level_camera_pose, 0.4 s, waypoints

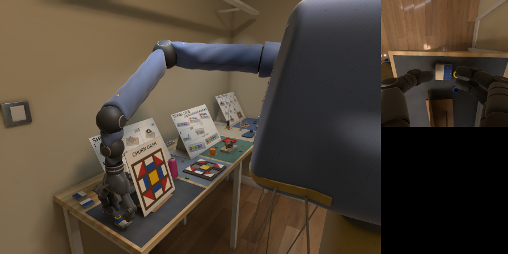R -260 535 678, 0 100 0, -81 0 59, 45, tips 0 -34 159, 15 33 160, -15 33 161. Base. Camera 579, 0 29 96, 100 0 0
R435634419500600500419500559045t500500500i500500500m500500500 B500500500

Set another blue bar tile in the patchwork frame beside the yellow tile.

R437638421500600500419500559045i500501500
